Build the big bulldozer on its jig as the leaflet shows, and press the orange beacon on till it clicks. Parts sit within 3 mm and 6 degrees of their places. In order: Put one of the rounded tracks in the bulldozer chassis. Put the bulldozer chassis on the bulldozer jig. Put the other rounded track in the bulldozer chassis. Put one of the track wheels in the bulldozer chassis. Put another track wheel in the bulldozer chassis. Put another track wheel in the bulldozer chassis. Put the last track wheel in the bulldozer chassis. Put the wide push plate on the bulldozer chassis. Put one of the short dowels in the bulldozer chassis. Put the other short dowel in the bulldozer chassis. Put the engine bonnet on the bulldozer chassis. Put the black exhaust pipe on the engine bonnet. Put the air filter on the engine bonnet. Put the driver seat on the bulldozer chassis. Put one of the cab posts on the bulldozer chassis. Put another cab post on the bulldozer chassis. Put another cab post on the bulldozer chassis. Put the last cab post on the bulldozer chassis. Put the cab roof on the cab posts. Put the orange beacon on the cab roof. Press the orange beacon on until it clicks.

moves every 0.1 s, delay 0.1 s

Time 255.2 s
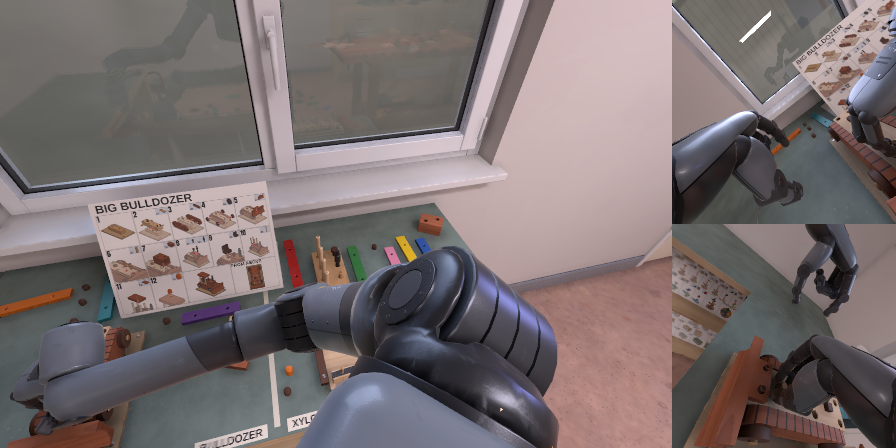C542 R373659300494600504400494501014t517532623i525563625m506563625r487542558e489609314 L337637293492594533523534409035t517489623i527419625m506456575r487459567e411603195 E442542

Rt500495500r500498506
Rm500499500r500500505
Rr500500503
hold
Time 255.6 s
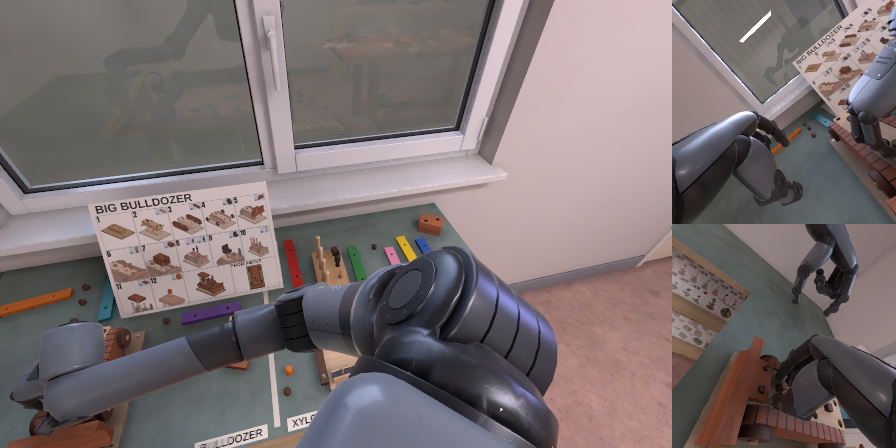C542 R373659300494600504400494501018t517528623i525563625m506563625r487540566e489608314 L337637293492594533523534409035t517489623i527419625m506456575r487459567e411603195 E442542

Rr500500501
Rt501500500
hold
R501498500t501496500i500504500m500504500
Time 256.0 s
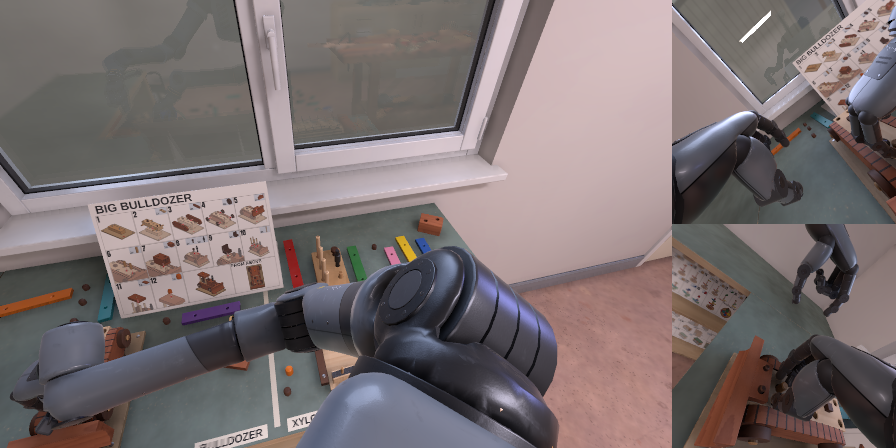C542 R373659300494600504400494501018t517528623i525563625m506563625r487540566e489608314 L337637293492594533523534409035t517489623i527419625m506456575r487459567e411603195 E442542

R500492500
R500484500t500498500
R500478500t499500500e499493509
R503474502500501500500t499501500
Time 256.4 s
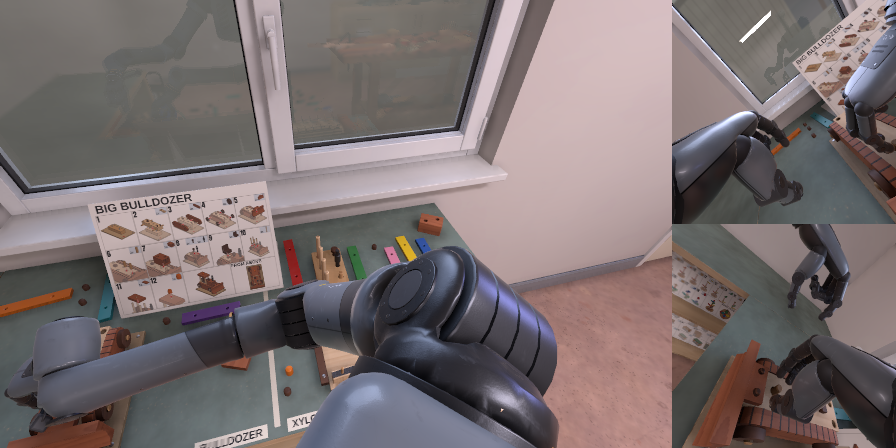C542 R373653300494600504400494502025t517525623i525567625m506567625r487540567e489607316 L337637293492594533523534409035t517489623i527419625m506456575r487459567e411603195 E442542

R509474506499504499500
R516477510499507499500
R522482515500511500500
R528486519500514500500
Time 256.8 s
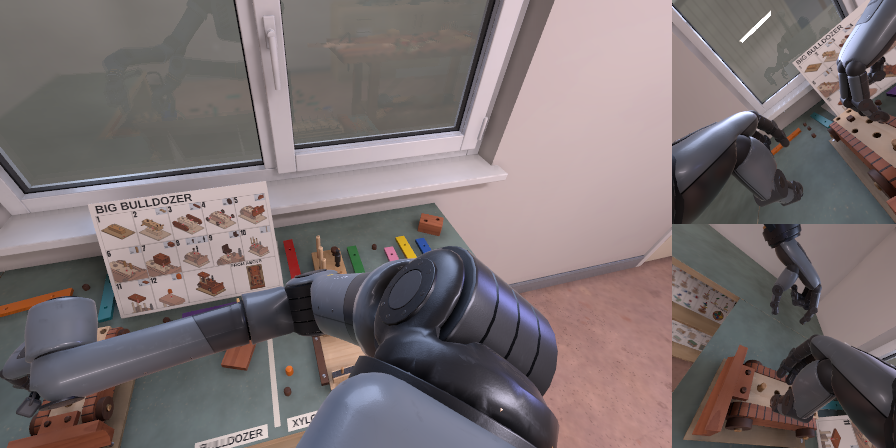C542 R380643304495600504401494512025t517526623i525567625m506567625r487540567e494607320 L337637293492594533523534409035t517489623i527419625m506456575r487459567e411603195 E442542

R535491523499516499500
R539495526499518499500
R540499527500519499500
R540500527500519499500
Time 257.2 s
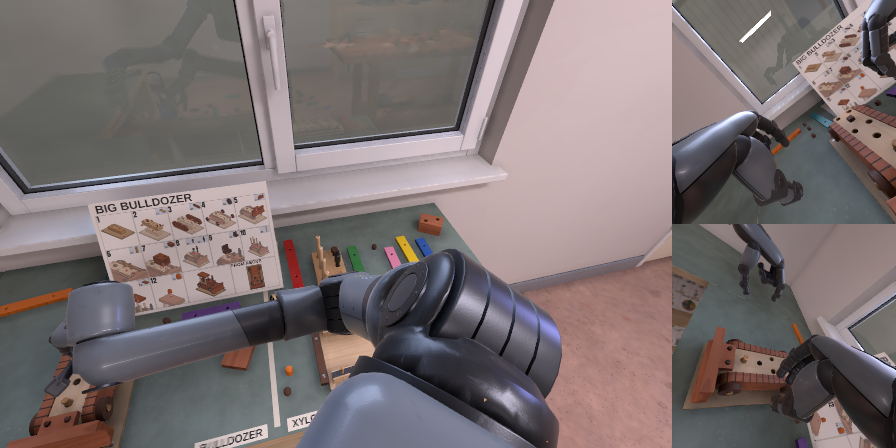C542 R396640315496600504408495538025t517526623i525567625m506567625r487540567e508611321 L337637293492594533523534409035t517489623i527419625m506456575r487459567e411603195 E442542

R540500528500519499500e531504502
R540501528499519499500e531502502
R540501528499519499500
R540501527500519499500
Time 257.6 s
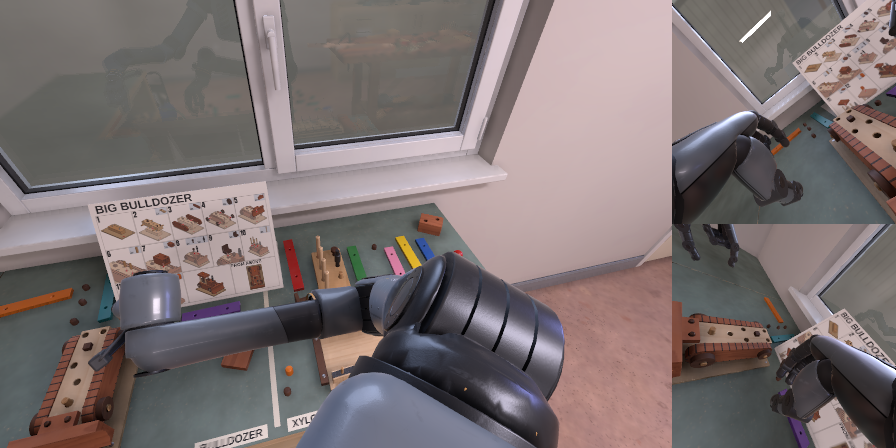C542 R414640327498600504422496563025t517526623i525567625m506567625r487540567e522613322 L337637293492594533523534409035t517489623i527419625m506456575r487459567e411603195 E442542

R541501527500519499500
R541501527499519499500
R541500528499520499500
R540501528500520499500e525498496
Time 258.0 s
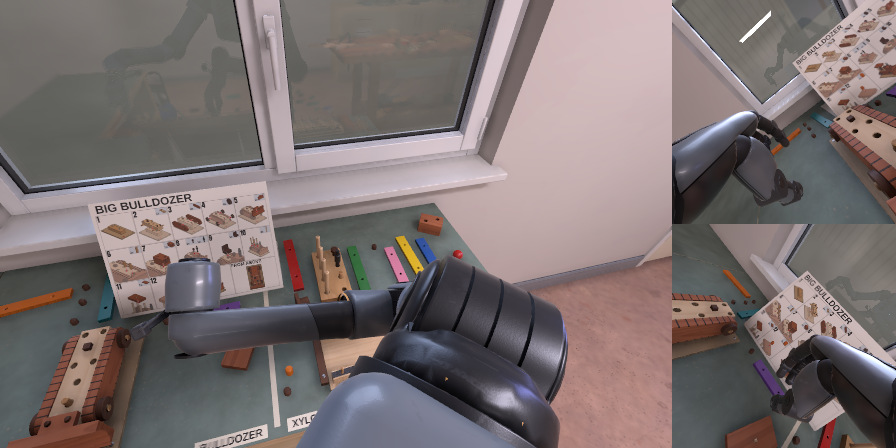C542 R432640339499600503444497583025t517526623i525567625m506567625r487540567e535614319 L337637293492594533523534409035t517489623i527419625m506456575r487459567e411603195 E442542

R540501528500519499500
R540501528500519499500
R540500527500519500500
R541500527499519500500
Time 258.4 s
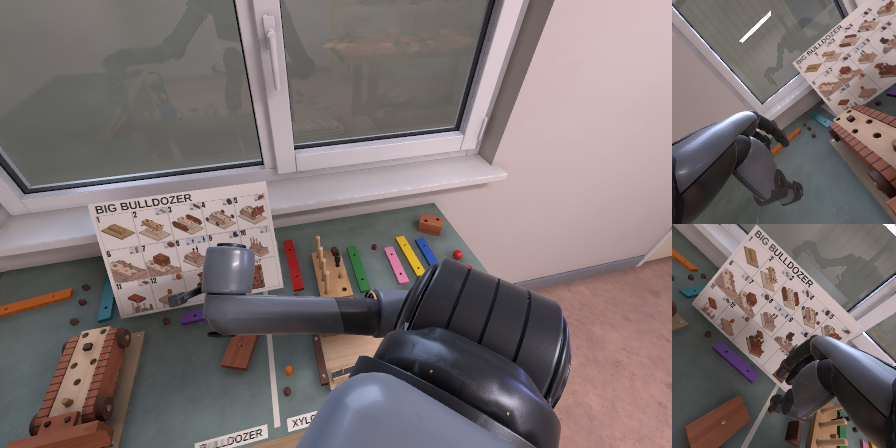C542 R449640351500600503470497595025t517526623i525567625m506567625r487540567e545613316 L337637293492594533523534409035t517489623i527419625m506456575r487459567e411603195 E442542

R541501527499519499500e518497494
R540501527500519499500e516497495
R540500528500519500500e514498493
R540500528500519500500e512499492
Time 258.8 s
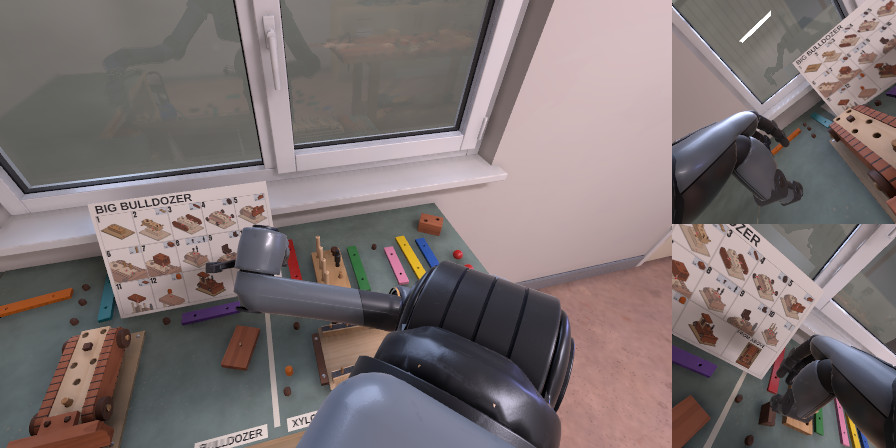C542 R467640364500600501498499600025t517526623i525567625m506567625r487540567e553612313 L337637293492594533523534409035t517489623i527419625m506456575r487459567e411603195 E442542

R541500527500519499500e510499493
R541501527500519500500e508499494
R540505527500520500500e507499494
R539511526500519500500e505500494
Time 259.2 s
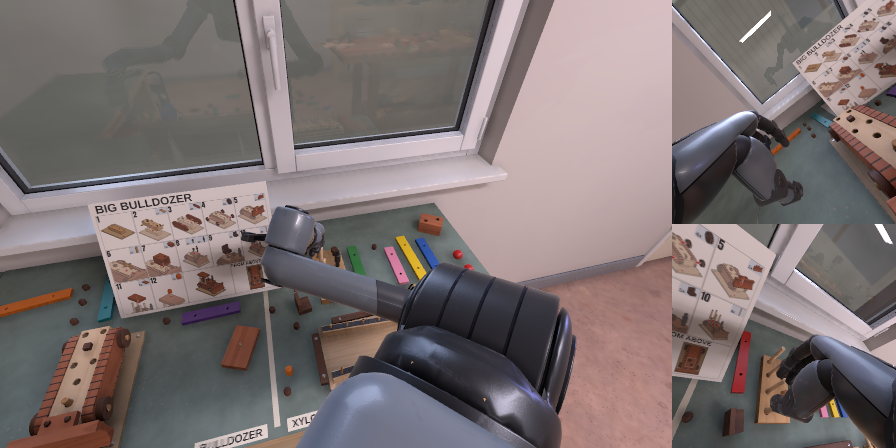C542 R485641376500600500528500596025t517526623i525567625m506567625r487540567e557612310 L337637293492594533523534409035t517489623i527419625m506456575r487459567e411603195 E442542

R537519525500517500500e504501494
R533526523500515500500e502502494
R525528518500512500500e500503495
R518527511501509500500e499503496
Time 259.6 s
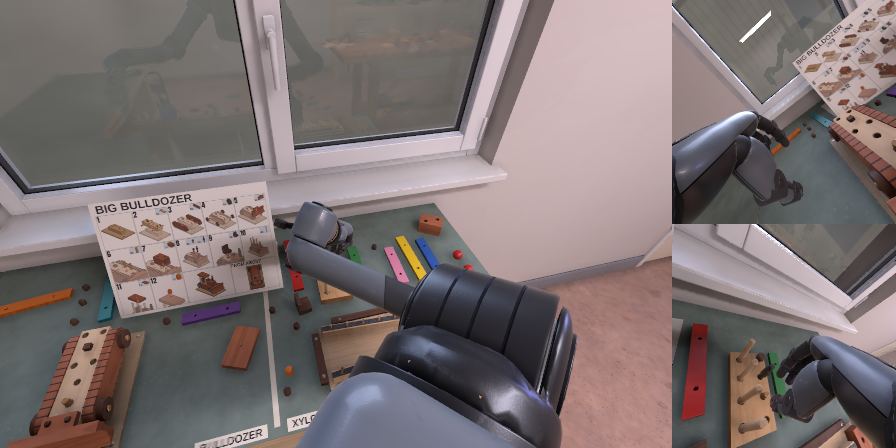C542 R499652385500600499549501587025t517526623i525567625m506567625r487540567e558612307 L337637293492594533523534409035t517489623i527419625m506456575r487459567e411603195 E442542

R511520507501505500500
R506513504500503500500
hold
hold
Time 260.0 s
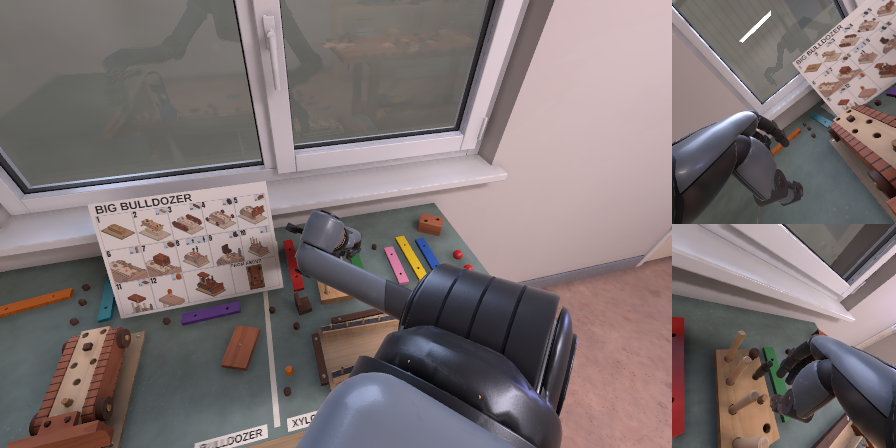C542 R503658388499600500554501584025t517526623i525567625m506567625r487540567e558613306 L337637293492594533523534409035t517489623i527419625m506456575r487459567e411603195 E442542

R500500499
hold
hold
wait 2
R500504500
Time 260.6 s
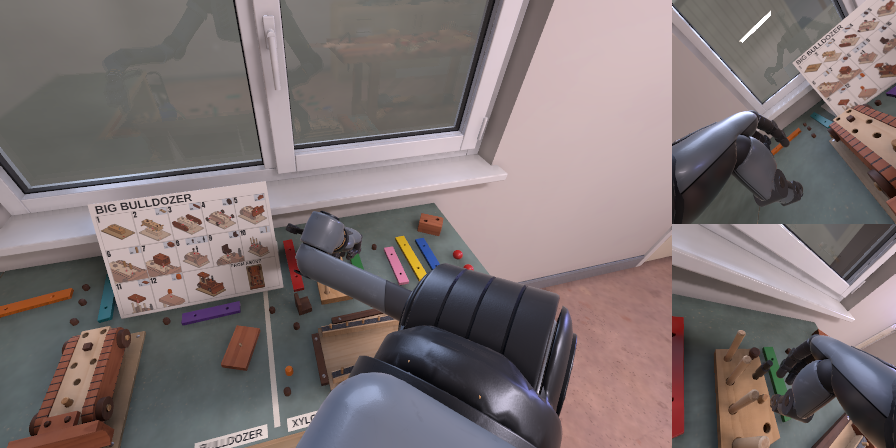C542 R503658387500600500554500584025t517526623i525567625m506567625r487540567e558613306 L337637293492594533523534409035t517489623i527419625m506456575r487459567e411603195 E442542

R499510499
R498517499
R498521499
R500521499
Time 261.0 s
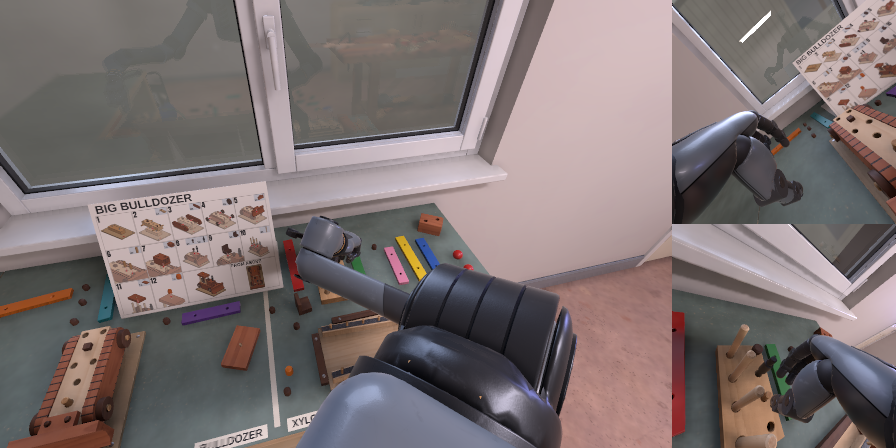C542 R502664387500600500554500584025t517526623i525567625m506567625r487540567e557614305 L337637293492594533523534409035t517489623i527419625m506456575r487459567e411603195 E442542

R500518500t500502500i500497500m500498500
R500513500i500498500m500499500
R500509500t501507499i500496499m500496499r500500498
Rt501500500i500499500m500499500r500500501
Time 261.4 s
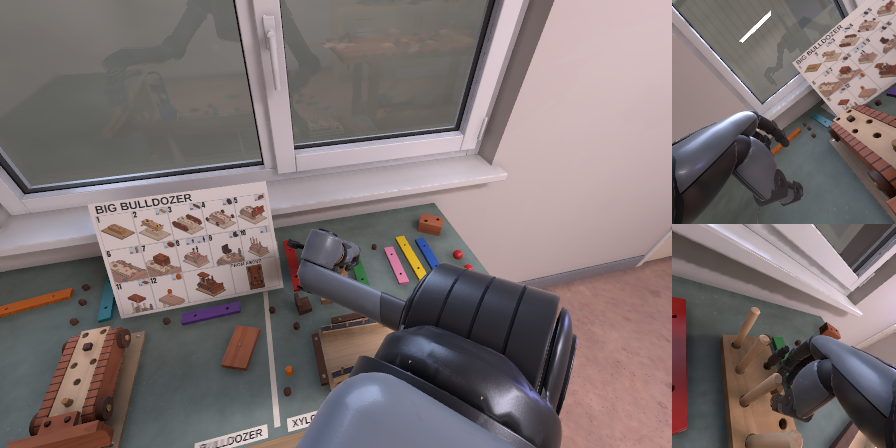C542 R502671387500600500554500584021t517528623i525565625m506566625r487540567e555615304 L337637293492594533523534409035t517489623i527419625m506456575r487459567e411603195 E442542

Rt500505499i500497499m500497499r500500499
R500500499500500499500t500499501i500501501m500500501r500500501
Rt499502500i500496500m500496500
Rt500502501
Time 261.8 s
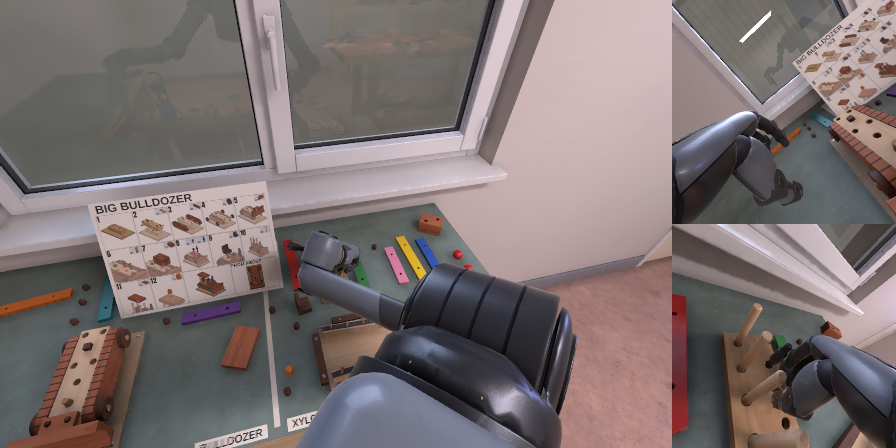C542 R502672387500600500554500584017t517531623i525564625m506564624r487540566e555616304 L337637293492594533523534409035t517489623i527419625m506456575r487459567e411603195 E442542

Rt500504500i499495500m500495500
Ri500495500m500495500
Rt500504500i500495500
Rt500504500i499495500m500495500
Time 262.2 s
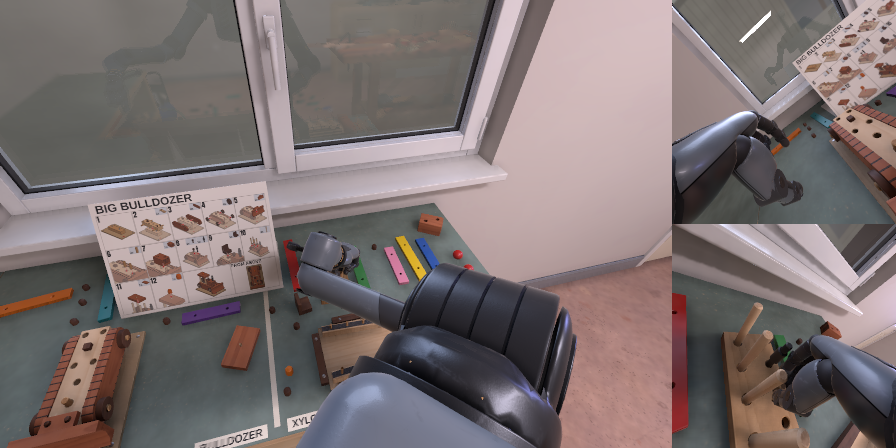C542 R502671387500600500554500584008t517534623i524558625m506558625r487540567e555616304 L337637293492594533523534409035t517489623i527419625m506456575r487459567e411603195 E442542

Rt500502500i499495500m500495500
Ri500498500m500499500
R501500500t501507498i500496498m500498498r500500499
Rt501514495i500494497m500496497r500500497
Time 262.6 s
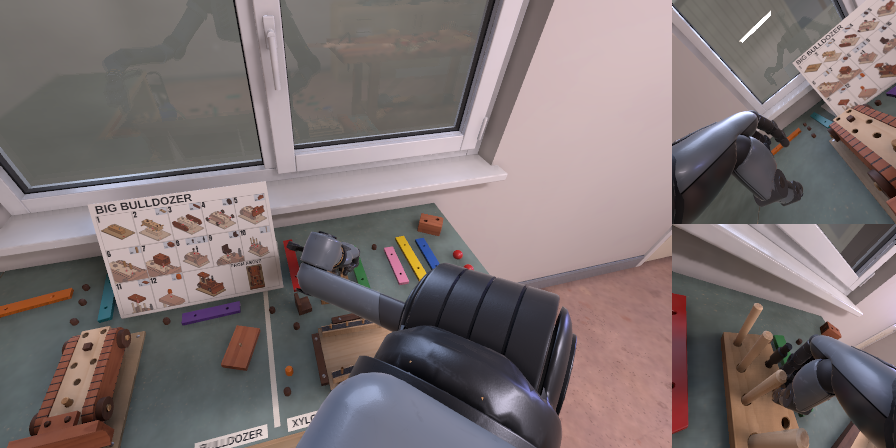C542 R502671387500600500554500584005t517534624i524555625m506555625r487540567e555615304 L337637293492594533523534409035t517489623i527419625m506456575r487459567e411603195 E442542

R500500500t502517494i499492496m500494496
Rm500494497r500500497
Rm500493497r500500497
Rr500500497
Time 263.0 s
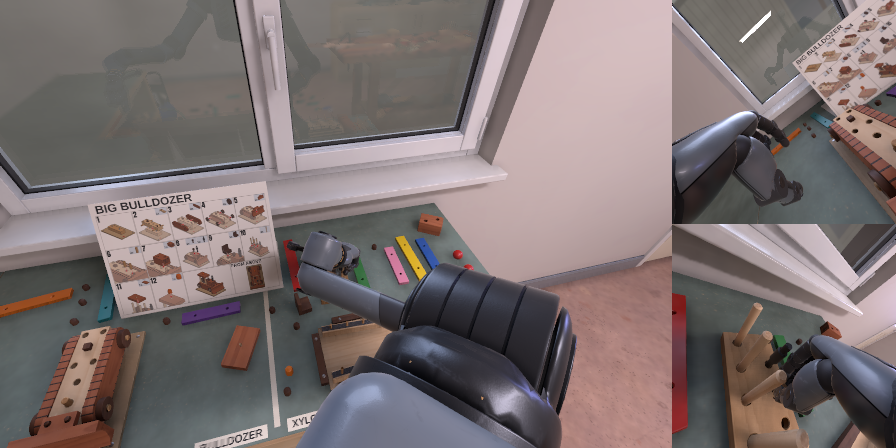C542 R502671387500600500554500584002t517537623i524555624m506555624r487540563e555615304 L337637293492594533523534409035t517489623i527419625m506456575r487459567e411603195 E442542

Rr500500497
Rr500500497
hold
R500496500r500501498
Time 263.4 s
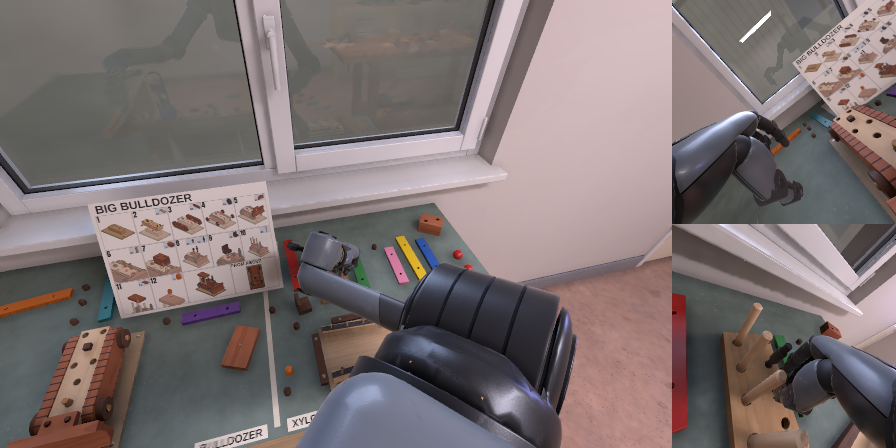C542 R502671387500600500554500584002t517537623i524555624m506555624r487540559e555615304 L337637293492594533523534409035t517489623i527419625m506456575r487459567e411603195 E442542

R500490500e504497502
R500484500e505496503
R500479500r500501499e504497503
R498472499e503497503
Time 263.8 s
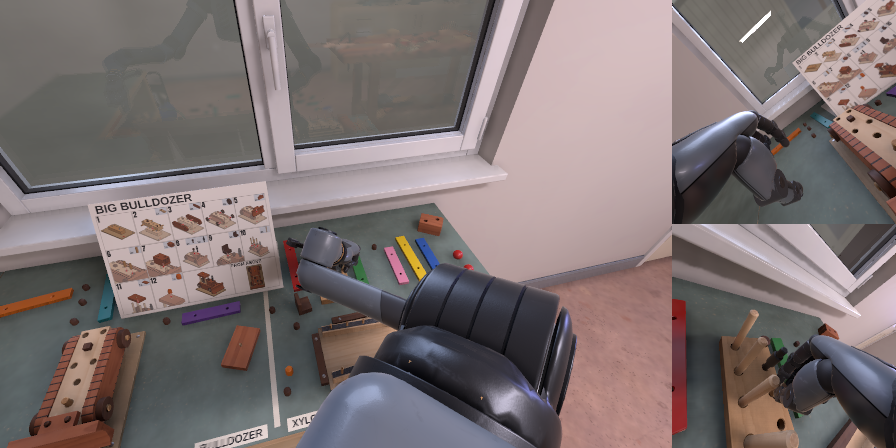C542 R502666387500600500554500584002t517537623i524555624m506555624r487541558e557614305 L337637293492594533523534409035t517489623i527419625m506456575r487459567e411603195 E442542

R495464497500499500500e503496504
R489460494500497500500e501496506
R484459490500495500500e498497508
R476464486500493499500
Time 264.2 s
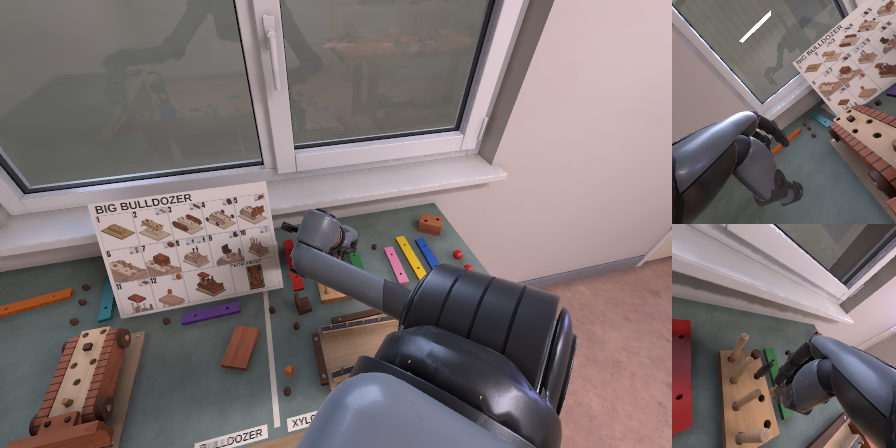C542 R499650385500600500551500586002t517537623i524555624m506555624r487542557e557613308 L337637293492594533523534409035t517489623i527419625m506456575r487459567e411603195 E442542

R467472481500490499500
R459481477500488499500
R455490474500487499500
R452496472500487500500e481503509
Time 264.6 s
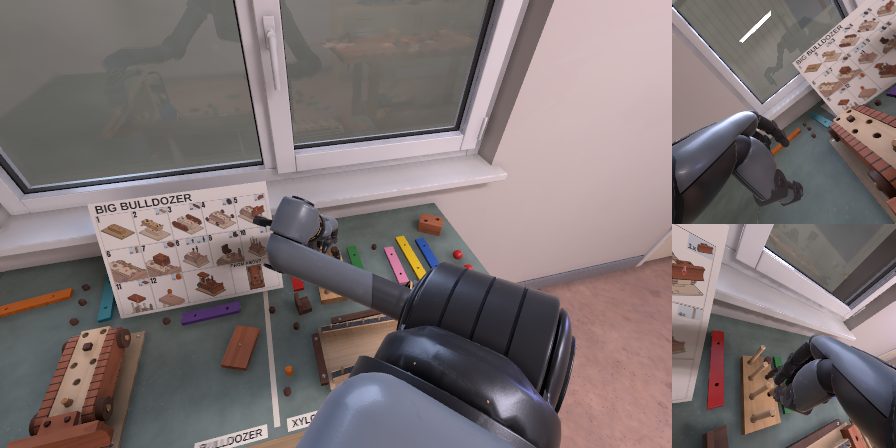C542 R483639376501600501537498593002t517537623i524555624m506555624r487542557e551614311 L337637293492594533523534409035t517489623i527419625m506456575r487459567e411603195 E442542

R452499471500486500500e480502509
R452500472500486500500e477503508
R452501472500486500500
R452500472500486500500
